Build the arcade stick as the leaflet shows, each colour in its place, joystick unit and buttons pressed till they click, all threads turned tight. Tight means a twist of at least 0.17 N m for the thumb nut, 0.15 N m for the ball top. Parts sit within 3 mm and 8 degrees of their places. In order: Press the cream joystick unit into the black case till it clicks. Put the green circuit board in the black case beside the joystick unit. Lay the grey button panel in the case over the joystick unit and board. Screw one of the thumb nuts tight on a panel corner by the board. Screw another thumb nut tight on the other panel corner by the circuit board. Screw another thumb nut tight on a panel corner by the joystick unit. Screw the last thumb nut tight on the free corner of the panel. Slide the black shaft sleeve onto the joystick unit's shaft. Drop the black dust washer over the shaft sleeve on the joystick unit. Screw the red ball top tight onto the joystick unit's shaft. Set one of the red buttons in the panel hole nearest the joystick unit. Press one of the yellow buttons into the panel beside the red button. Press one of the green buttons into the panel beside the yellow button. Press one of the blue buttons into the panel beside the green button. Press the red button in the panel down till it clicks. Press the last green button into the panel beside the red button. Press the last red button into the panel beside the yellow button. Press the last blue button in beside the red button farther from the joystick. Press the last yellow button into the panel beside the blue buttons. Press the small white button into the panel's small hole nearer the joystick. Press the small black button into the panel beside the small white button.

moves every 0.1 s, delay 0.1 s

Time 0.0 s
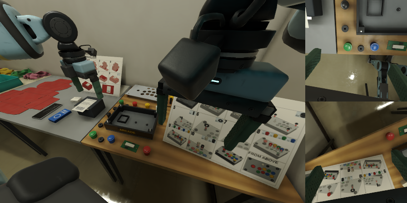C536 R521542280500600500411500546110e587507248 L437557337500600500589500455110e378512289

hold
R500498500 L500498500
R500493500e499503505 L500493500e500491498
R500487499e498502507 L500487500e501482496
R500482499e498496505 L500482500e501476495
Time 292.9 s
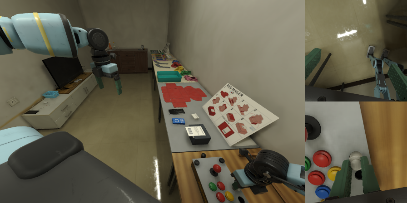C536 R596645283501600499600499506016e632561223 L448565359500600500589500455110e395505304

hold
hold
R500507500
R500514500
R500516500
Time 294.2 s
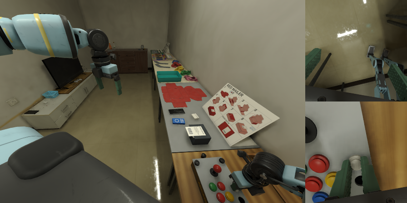C536 R596649283501600499600500507016e631563224 L448566359499600500589500455110e395506303

hold
R501501502
R501500501502500499500
hold
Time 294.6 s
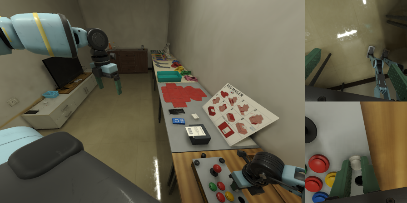C536 R596649284501600499600499507016e632563225 L448565359500600501589500455110e395506304

hold
R501501501500500500510
R501500501500500500507
R501493501
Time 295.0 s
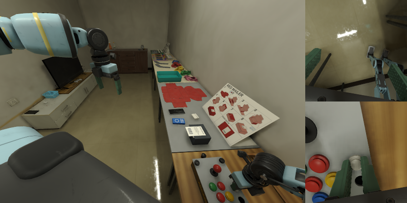C536 R596649283501600499600499506016e632563224 L448565359500600501589500455110e395505303

R500481501501499499504
R499469502
R497463506500499500507
R491468520e495484515
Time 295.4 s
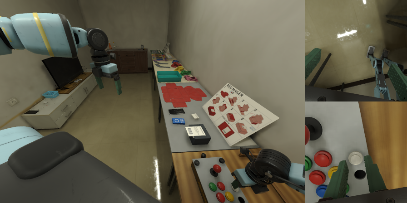C536 R596641284502600501600498507027e632559223 L448565359500600500589500455110e395505303

R486478535500500501503
R482487543
R481495544499499500500
R481499545
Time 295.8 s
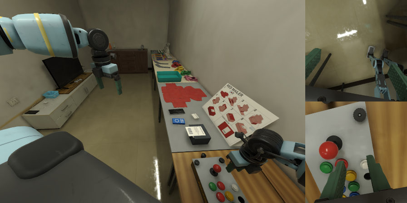C536 R591631298501600501600499508034e628555234 L448566359500600500589501455110e395505304

R481503545501499500506
R482511543
R484519540501500500504
R487528532
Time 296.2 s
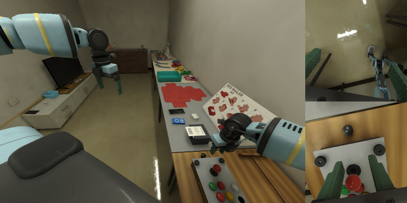C536 R583632317501600500600499509040e615558251 L448566359500600501589501455110e395505304

R492533521501499500500
R496530511
R500522504
R501512501
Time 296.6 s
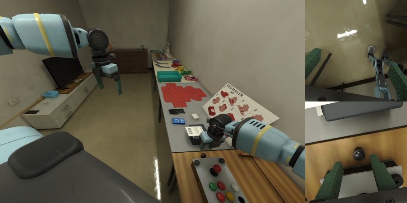C536 R579644327500600500600500510044e604566259 L448566359500600500589501455110e395505304

R500504500500500500500
hold
hold
R503510493500500500485
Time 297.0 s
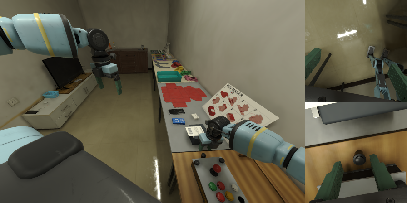C536 R579648328500600501600500510044e603568260 L448566359500600500589501455110e395506304

R505520488500500500478
R504524490
R502521496
R500513499
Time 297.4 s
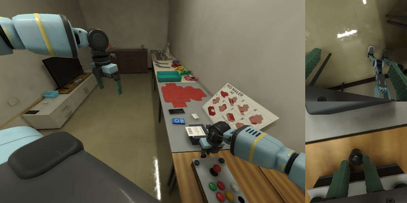C536 R580655325500600501600500510022e605571257 L448566359500600500589500455110e395506304

hold
hold
R500501500499500501486
hold
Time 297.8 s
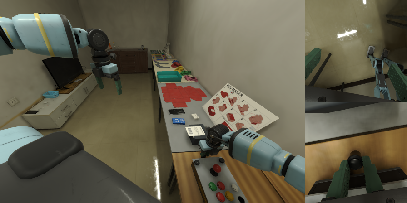C536 R580658324501600501600499510022e604573257 L448566359500600500589500455110e395506304

hold
hold
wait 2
R500491499
R500479499
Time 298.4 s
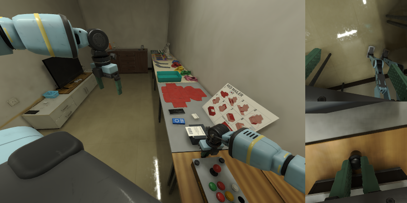C536 R580657324500600500600500510016e604573258 L448566359500600500589500455110e395506304

R501464500e510476499
R500456498
R504453489500501499500
R507456478
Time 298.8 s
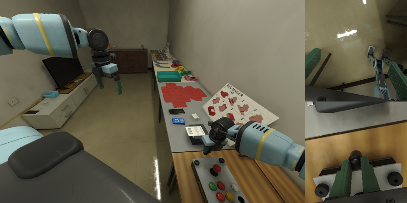C536 R581643324500600500600500510016e608564257 L448566359500600500589500455110e395506304

R512465466
R515476456
R517485451499501500500
R518489450
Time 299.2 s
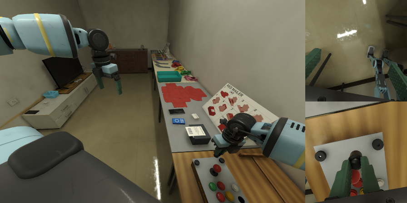C536 R585628310501600501600499509016e621555245 L448566359500600500589500455110e395506304

R517493449
R517497448
R518504449499501500500
R516513453e514501457
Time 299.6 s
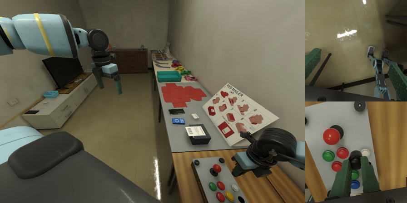C536 R592624288501600501600499508016e632552225 L448566359500600500589500455110e395506304

R510528469499501500500
R505539487
R502536497
R500525500
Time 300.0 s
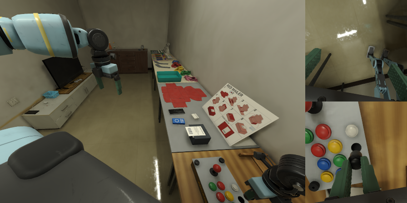C536 R597633274501600500600499507016e636556213 L448566359500600500589500455110e395506304

R500512500
hold
R500500500
hold
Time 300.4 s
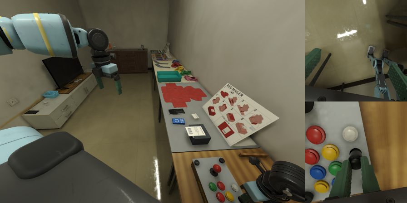C536 R597642273501600500600499507016e635559214 L448566359500600500589500455110e395505304

hold
R500503501
R500507501
R500508500
